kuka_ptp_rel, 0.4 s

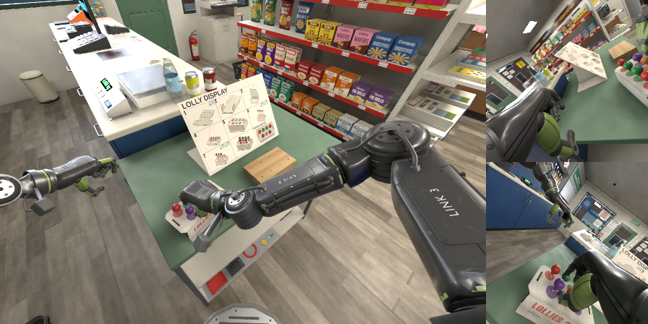R joints 88 10 -117 111 6 -42 97, 390 162 895, 19 35 -92, 52 75 40, 20, tips 15 23 124, 15 71 125, 6 43 73, -10 40 62, -22 40 56. L joints -20 68 20 104 98 -39 -34, 458 417 927, 33 -17 -93, -83 42 -37, 28, tips 16 -17 107, 16 -77 108, 6 -44 74, -10 -41 66, -22 -39 59. Torso joints 417. Base. Camera 103 5 1387, 69 2 -72, 2 -100 0

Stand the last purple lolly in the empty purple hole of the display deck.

R: PTP_REL {A1 9.67, A2 4.37, A3 -0.67, A4 -2.92, A5 8.04, A6 11.07, A7 -1.78}
R: GRIP(19.7)
R: SET_middle({middle_x -0.3, middle_y 1.0, middle_z 2.4})
R: SET_ring({ring_x 0.0, ring_y 0.0, ring_z 1.5})
R: SET_little({little_x -0.3, little_y 0.0, little_z 1.5})
L: PTP_REL {A1 0.11, A2 0.08, A3 -0.21, A4 -0.08, A5 0.06, A6 0.10, A7 -0.03}
L: GRIP(28.2)
